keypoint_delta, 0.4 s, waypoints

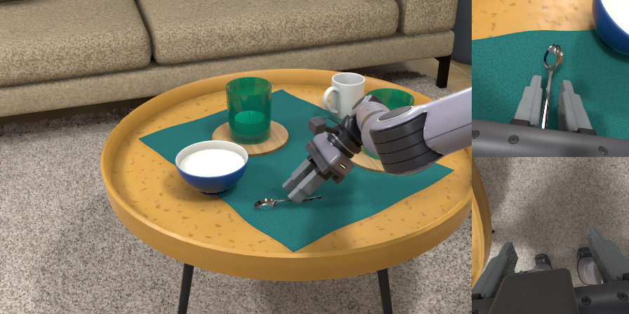R 639 565 1256, 0 100 0, 97 0 24, 94. L 88 687 1050, -70 70 -13, -25 -6 97, 24. Camera 1135, -2 50 87, 100 4 0

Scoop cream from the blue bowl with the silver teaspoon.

L503502502500500499500500499
